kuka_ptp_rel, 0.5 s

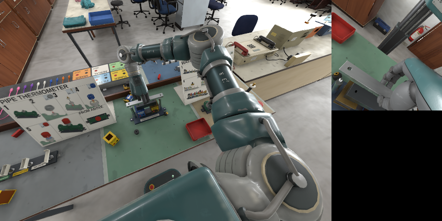R joints 95 23 -111 73 -52 98 48, 503 -81 187, 0 0 -100, -100 5 0, 19, tips 15 27 124, 23 61 126, 6 61 125, -10 41 57, -21 40 52. Torso joints 800. Base. Head -24 57. Camera 119 -31 658, 49 -22 -84, -41 -91 0

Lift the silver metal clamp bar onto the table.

PTP_REL {A1 -2.05, A2 6.37, A3 -3.98, A4 21.21, A5 -3.85, A6 -13.75, A7 9.82}
GRIP(3.7)
SET_thumb({thumb_x -0.5, thumb_y 1.3, thumb_z -0.5})
SET_index({index_x 0.2, index_y 1.1, index_z -0.6})
SET_ring({ring_x -0.7, ring_y 2.1, ring_z -1.8})
SET_little({little_x -0.4, little_y 1.0, little_z -1.0})
